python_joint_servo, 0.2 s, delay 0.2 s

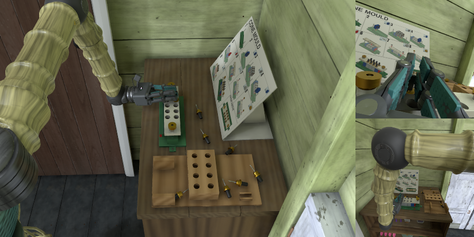R joints 97 -17 -5 85 -84 -97 -11, 743 -320 928, 13 -96 23, -99 -14 -3, 11. Torso joints 764. Base. Camera -162 -662 1852, 63 22 -74, 33 -94 0
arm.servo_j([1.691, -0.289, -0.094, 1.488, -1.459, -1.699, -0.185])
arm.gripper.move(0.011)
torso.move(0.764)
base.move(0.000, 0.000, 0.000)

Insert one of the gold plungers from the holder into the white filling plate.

arm.servo_j([1.692, -0.301, -0.103, 1.506, -1.495, -1.671, -0.180])
arm.gripper.move(0.008)
